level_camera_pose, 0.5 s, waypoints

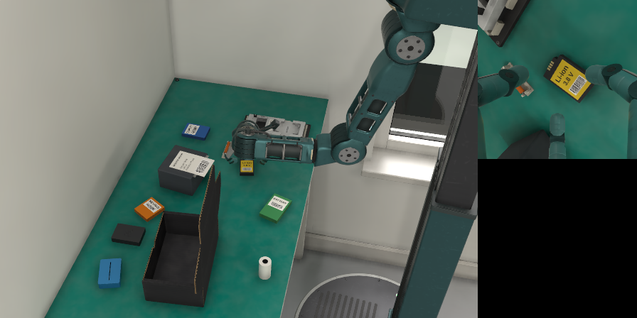R 21 1272 1389, 0 90 43, -4 43 -90, 68, tips 0 -43 152, 37 21 152, -36 21 152. Base. Camera 1340, 0 68 73, 100 0 0
R505818597500590543496543410068t500500500i500500500m500500500 B500500500

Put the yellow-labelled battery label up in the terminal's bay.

R505829602500590543499543410068t500501500
